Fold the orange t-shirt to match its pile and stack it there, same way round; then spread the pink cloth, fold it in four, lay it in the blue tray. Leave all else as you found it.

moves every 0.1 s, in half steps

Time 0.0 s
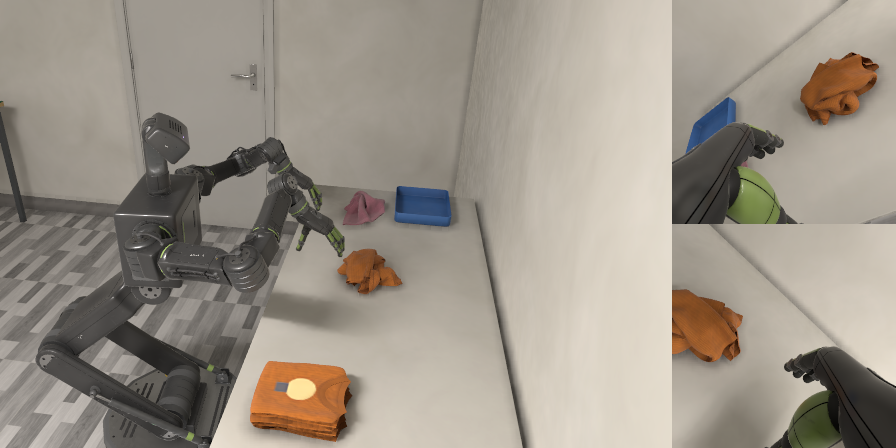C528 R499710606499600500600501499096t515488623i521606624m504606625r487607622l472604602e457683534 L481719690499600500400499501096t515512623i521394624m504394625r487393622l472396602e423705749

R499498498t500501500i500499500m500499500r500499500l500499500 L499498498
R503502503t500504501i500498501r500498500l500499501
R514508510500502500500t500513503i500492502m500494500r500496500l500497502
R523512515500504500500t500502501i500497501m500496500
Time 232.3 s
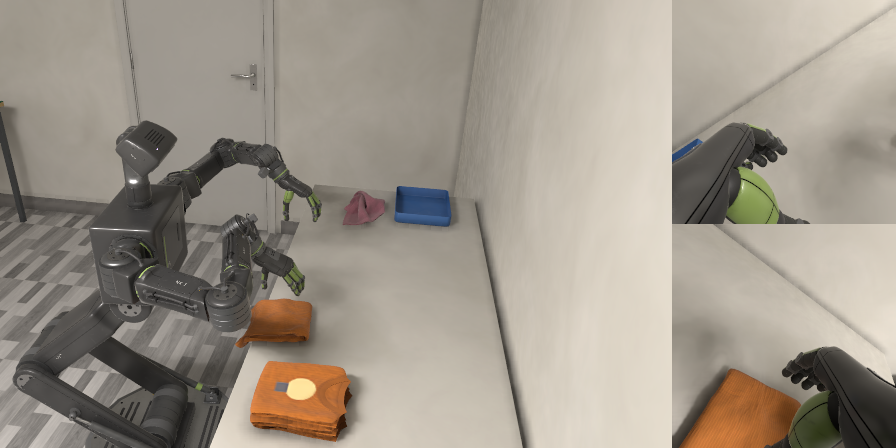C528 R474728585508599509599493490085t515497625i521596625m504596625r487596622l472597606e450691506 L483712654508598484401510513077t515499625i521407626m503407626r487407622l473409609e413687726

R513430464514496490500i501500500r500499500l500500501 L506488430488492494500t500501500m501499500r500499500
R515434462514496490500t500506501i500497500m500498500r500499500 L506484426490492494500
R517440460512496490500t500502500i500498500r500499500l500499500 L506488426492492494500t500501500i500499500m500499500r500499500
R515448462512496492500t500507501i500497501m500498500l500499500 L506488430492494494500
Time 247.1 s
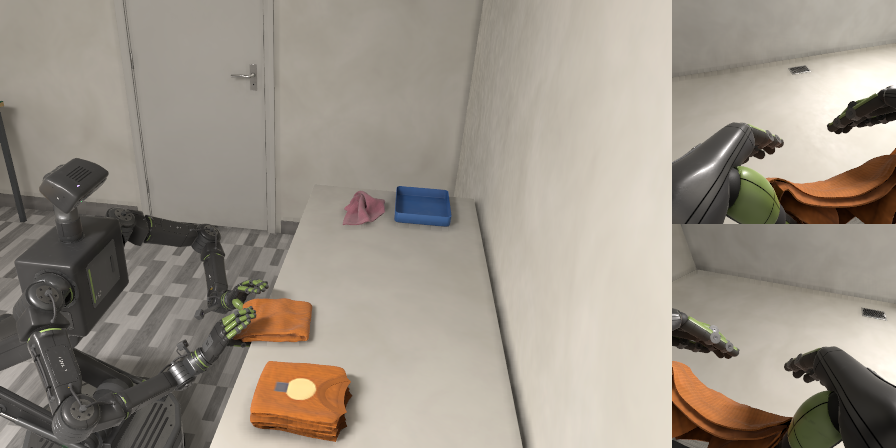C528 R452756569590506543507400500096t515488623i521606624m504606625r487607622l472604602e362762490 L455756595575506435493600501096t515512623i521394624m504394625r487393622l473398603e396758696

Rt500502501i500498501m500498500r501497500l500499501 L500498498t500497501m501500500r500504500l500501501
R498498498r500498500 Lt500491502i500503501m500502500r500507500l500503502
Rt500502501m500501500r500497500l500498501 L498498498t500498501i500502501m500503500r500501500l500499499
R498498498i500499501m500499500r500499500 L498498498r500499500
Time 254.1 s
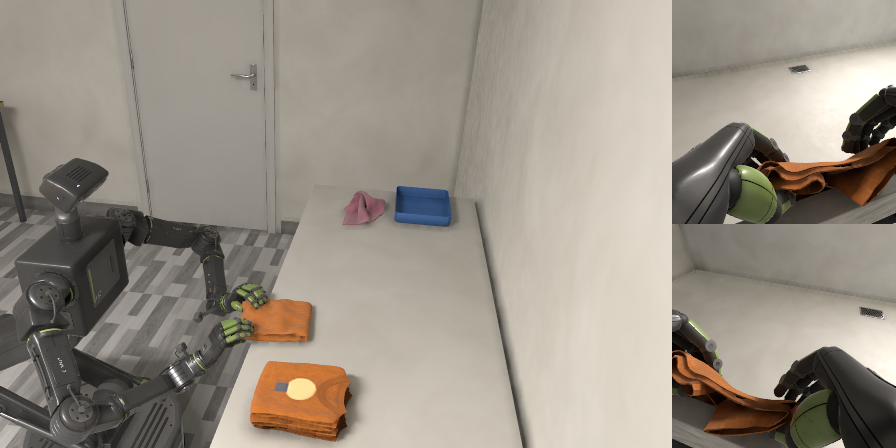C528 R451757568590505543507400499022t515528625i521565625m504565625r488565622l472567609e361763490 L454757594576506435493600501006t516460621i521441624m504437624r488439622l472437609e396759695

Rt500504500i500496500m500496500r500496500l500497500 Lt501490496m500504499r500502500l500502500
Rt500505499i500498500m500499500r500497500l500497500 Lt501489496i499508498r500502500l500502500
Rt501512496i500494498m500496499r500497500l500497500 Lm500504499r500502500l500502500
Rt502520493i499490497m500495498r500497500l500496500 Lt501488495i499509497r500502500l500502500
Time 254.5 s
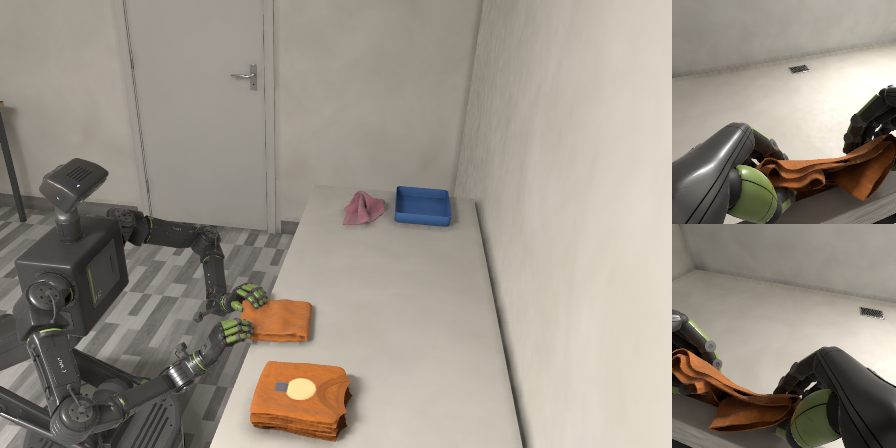C528 R451757568590505543507400499013t515534624i521562625m504563625r488561622l472563609e361763490 L454757594576506435493600501004t517459621i521441624m504439624r488441622l472439609e396759695

Rt502518493 Lm500504499r500502500l500502500
Ri499492497m500496498 Lt501487495i500510497
Rt501515494i500491497m500495499r500499500 Ll500501500
Lm500504499r500502500l500501500
Rr500499500l501499500 Lt501486495i500511497l500501500
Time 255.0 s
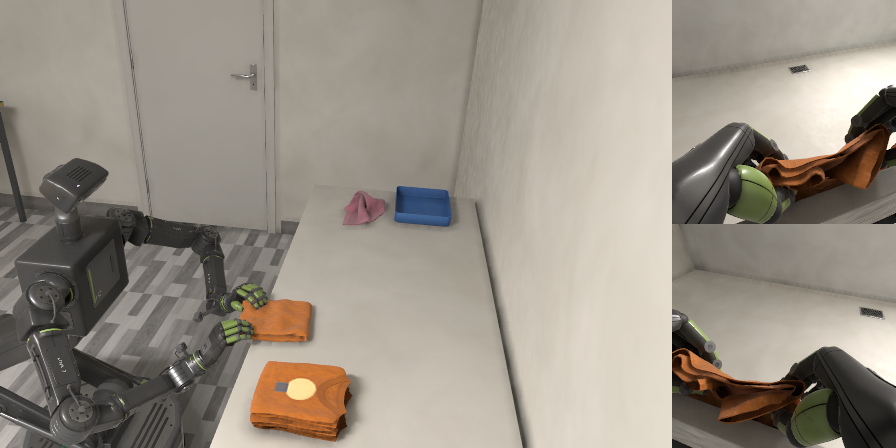C528 R451757568590505543507400499004t516541622i521559625m504560625r487557622l472559609e361763490 L454757594576506435493600501003t517459622i521441625m504441624r487444622l472442609e396759695

Rt501516494i499490497r500498500
Rm500495498l500499500 Lt501485494i500511496m501505498r500502499l500501500
Rt501516493i499489496l500499500 Li499512496l500502500
Rt501517493m500494498r500498500l500499500 Lt501484494
Rl500499500
Lm500505499r500502500
Ri500488496l500499500 Li500513495m500506498l500501500
Lt501484493
Lt501483493r500502500
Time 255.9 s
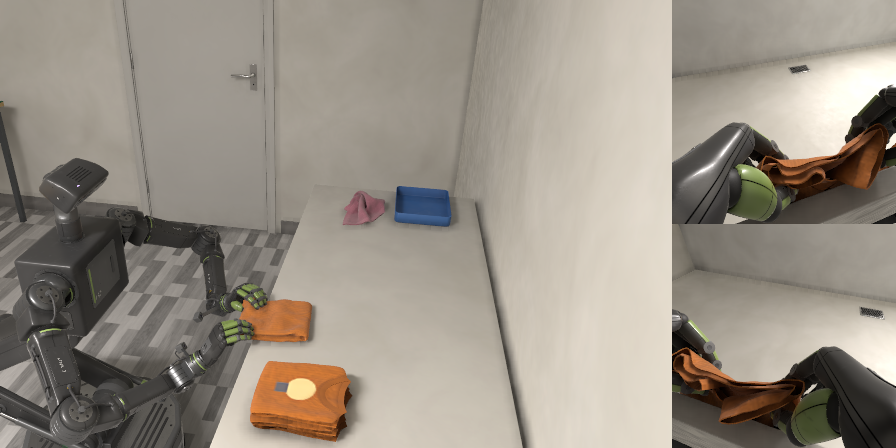C528 R451757569590505543507400499003t516541623i521559625m503559625r487555622l472557609e361763490 L454757594576506435493600501003t517459623i521441625m504442625r487446622l472445609e396759695

hold
hold
Lm500506498
hold
hold
Li499514495l500501500
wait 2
R500486500500500504500 L498486502500500504500m500506497
R500474500499500510500 L498474502501500508500r500502499
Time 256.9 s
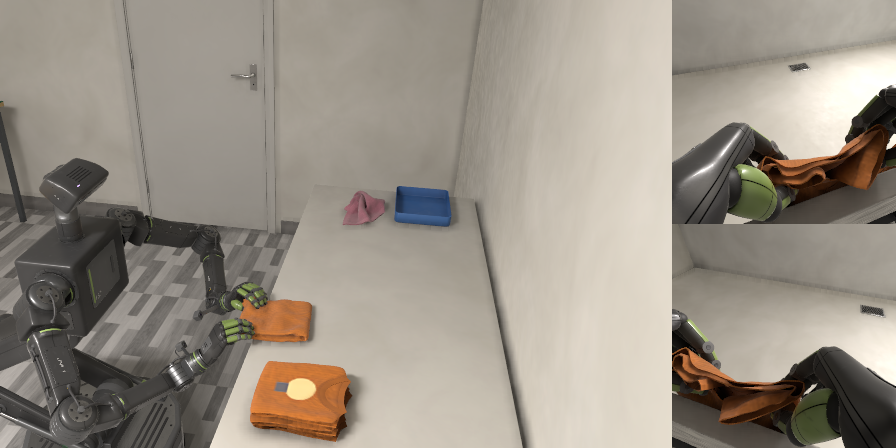C528 R451756568590507543509400498004t516540623i521559625m503559625r487555622l472556609e361762490 L454756594576508435491600501003t517459623i521441626m504442625r487446622l472446609e396759696

R498466502499500512500e501478488 L498464502501500512500e503476512
R500464500502500514500 L500464502502500514500
R502464500502500516500 L502464502502500516500
R502464500502500520500 L502464500502500520500
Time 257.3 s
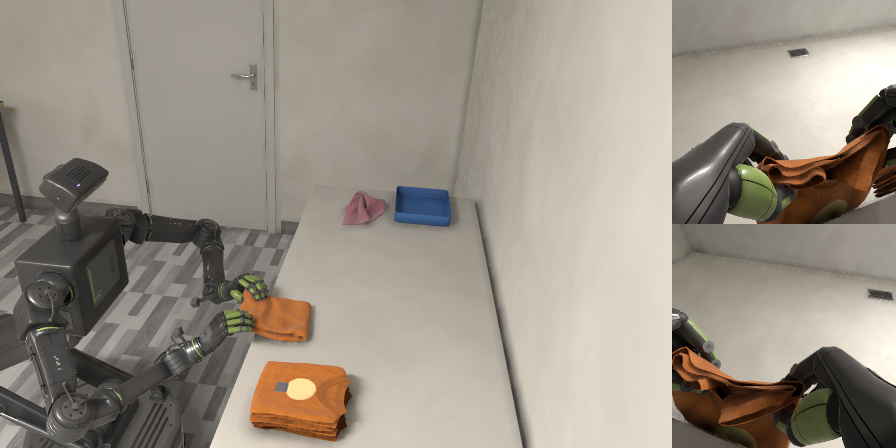C528 R452749568588518543521402498004t516540623i521559625m503559625r487555622l472556609e361758487 L455749595574517435479598503002t517459623i521442626m503442625r487447622l472446609e396754699

R504464500503500524500 L502464500503500524500
R506464501503500526500 L504464501503500526500
R508466499503500526500 L506466501503500526500
R508468499503500528500t502518492 L508466499503500526500e513452504
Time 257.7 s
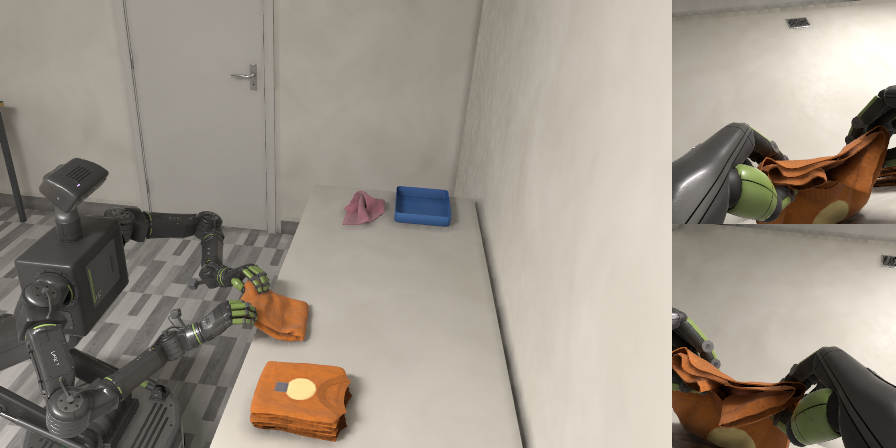C528 R453743568584531544537407495004t516540623i521559625m503559625r487555622l472556609e362751485 L456743595570531436463593505003t517459623i521442626m503442625r487447622l472446609e397747701

R508470499503500528500 L510470499503500528500
R508472499503500526500 L510472501503500526500
R510476499503500524500 L510476501503500524500
R510480499503502522500 L510480499503500522500
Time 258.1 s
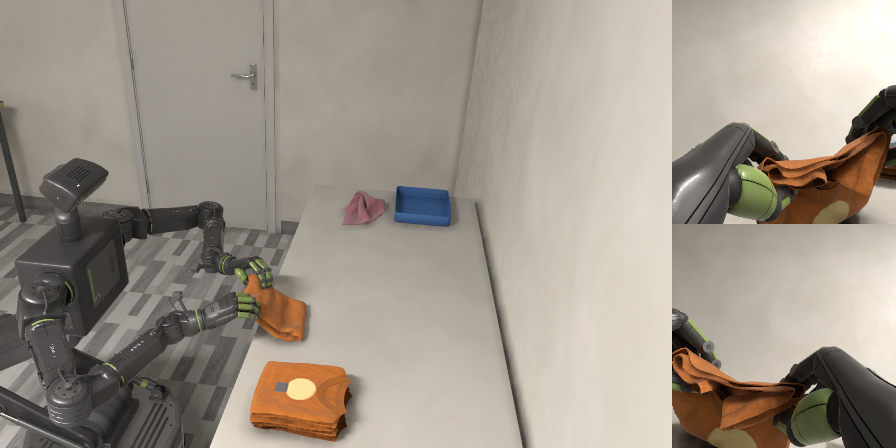C528 R456738568576547545556417493003t516540623i521559625m503559625r487555622l472556609e365741483 L459738594561547437444583507003t516459623i521442626m503442625r487447622l472446609e400737701

R510484499502502520500 L510484499502500520500
R508488499502500516500 L510486499502500516500
R504490500501500510500m501494498e504472498 L506490499501500510500t501482492m501506498
hold
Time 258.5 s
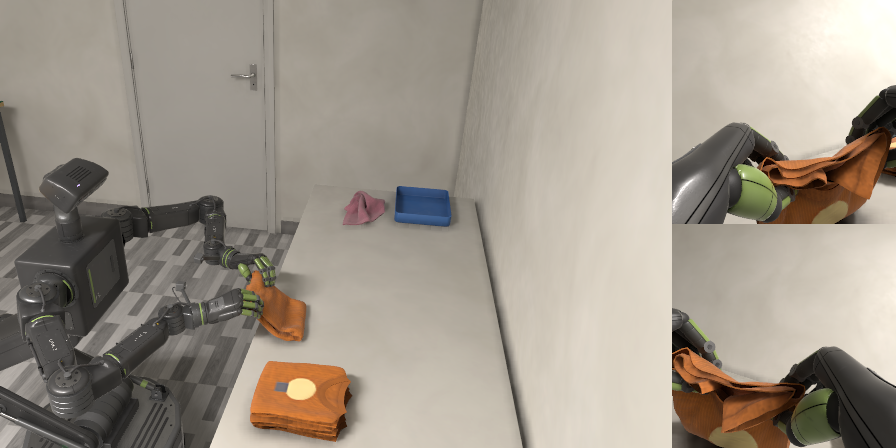C528 R457736568571554545564423492003t516540623i521558625m504559625r487555622l472556609e367734483 L460736594556554437436577508003t516460623i521442626m504443625r487447622l472446609e401731701

hold
Rr500499500
hold
hold
hold
Rl500499500
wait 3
R498496500 L498496500
R498488500e500492500 L498488500e500484500
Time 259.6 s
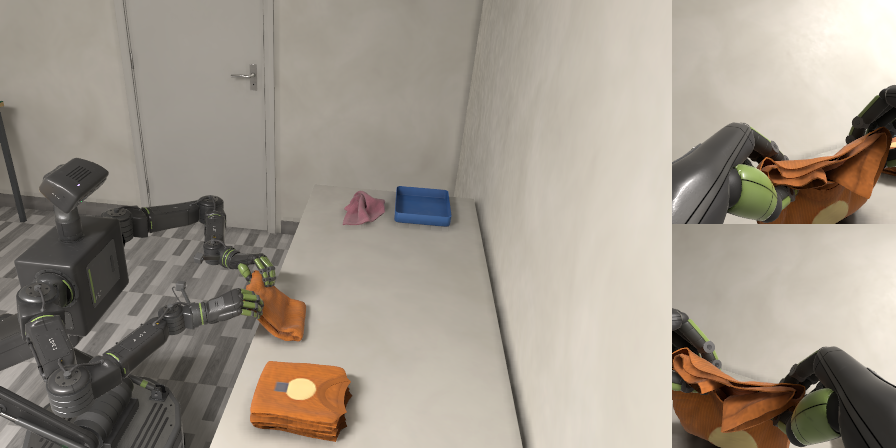C528 R457736568571554545564424492003t516540623i521558625m504559625r487554622l472555609e367733483 L460736594556554437436577508002t516460623i521442626m504443625r487447622l472446609e401731701

R498474500e500478500 L498474500e500470500
R498460500e500464500 L498460500e500460500
R498450500e500454500 L498450502e500454500
R498444500e502450502 L498444502e500452498
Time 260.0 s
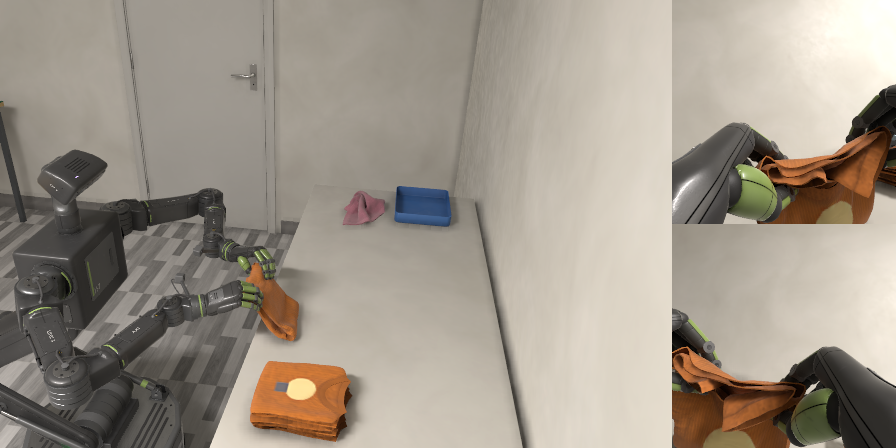C528 R457728568571554545564424492003t516540623i521558625m504559625r487554622l472555609e367726483 L460728594556554437436577508002t516460623i521442626m504443625r487447622l472446609e401722701

R498448500e500452500 L498446500e500454500
R498452500e500454500 L498452500e502454498
R498456500e500458500 L498458500e500458500
R498454500e500458500 L498456500e500458500
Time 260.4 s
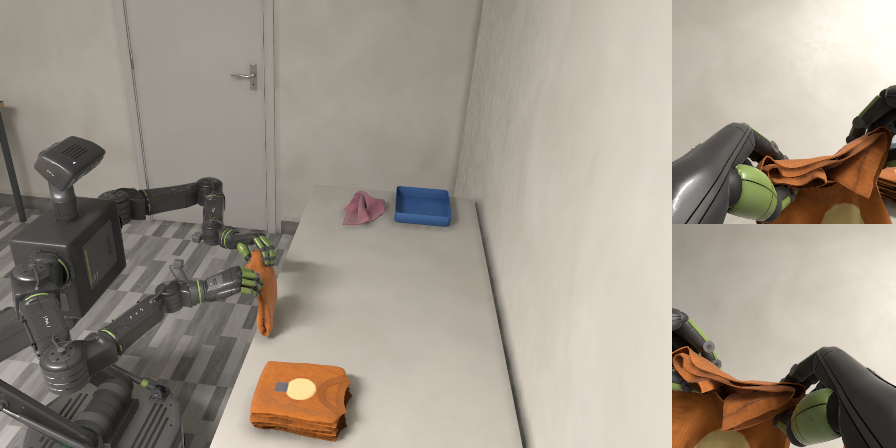C528 R457719568571554545564424492003t516540623i521558625m504559625r487554622l472555609e367716483 L460718594556554437436577508002t516460623i521442626m504443625r487448622l472446609e401712701

R498454502e500456500 L498452500e500456500
R498454502e500456500 L496454500e500456500
R498458500e500460500 L496460500e500458500
R498468500e500466500 L498470502e500466500
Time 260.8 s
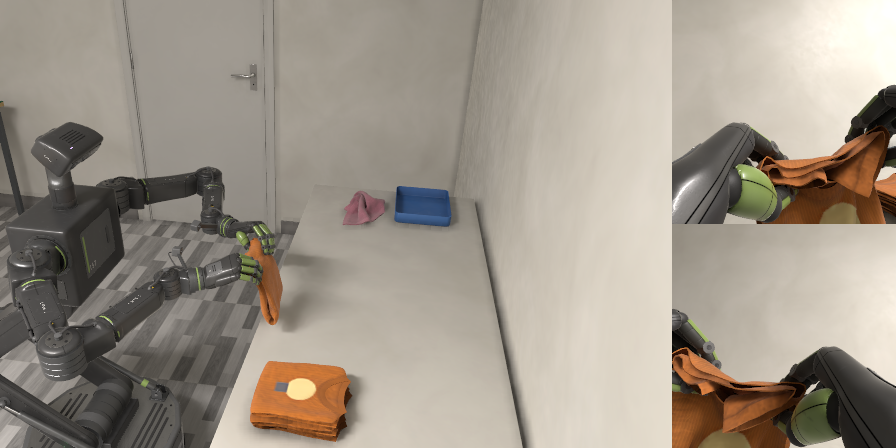C528 R457708568571554545564424492003t516540623i521558625m504559625r487554622l472555609e367706483 L460708594556554437436577508002t516460623i521442626m504443625r487448622l472446609e401702701

R498484500e500480500 L500482502e500480498
Le500492500
L498496500
hold
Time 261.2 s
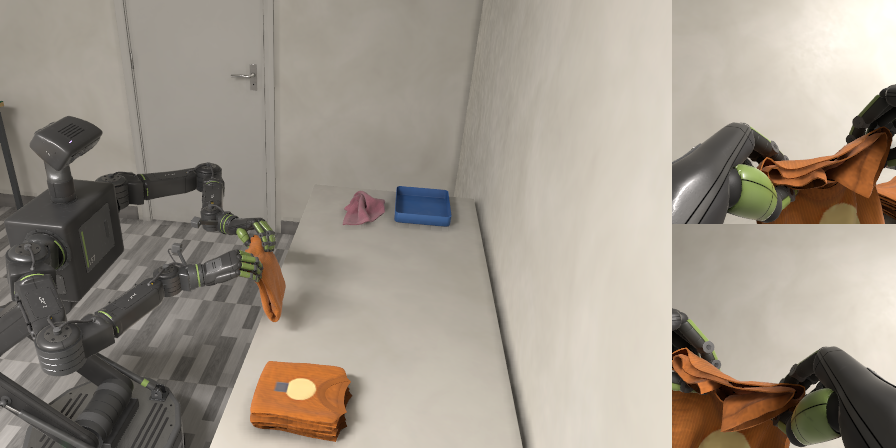C528 R457706568571554545564424492003t516540623i521558625m504559625r487554622l472555609e367704483 L460706594556554437436576508002t516460623i521442626m504443625r487448622l472446609e401700701

hold
hold
hold
hold
